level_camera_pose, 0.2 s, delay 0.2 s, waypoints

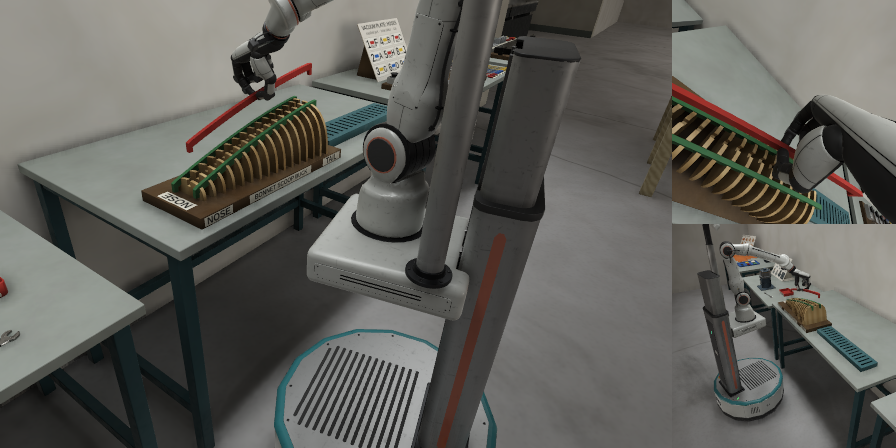R -192 360 1244, 9 97 22, -80 -6 59, 0, tips 25 51 154, 26 77 156, 9 64 90, -14 60 80, -31 59 72. Base. Camera 1381, 3 51 86, 100 -6 0
R452590561509597522420494559000t500500500i500500500m500500500r500500500l500500500 B500500500

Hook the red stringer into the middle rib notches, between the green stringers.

R449598556509597521420494559000t501505498i501495497l501500500
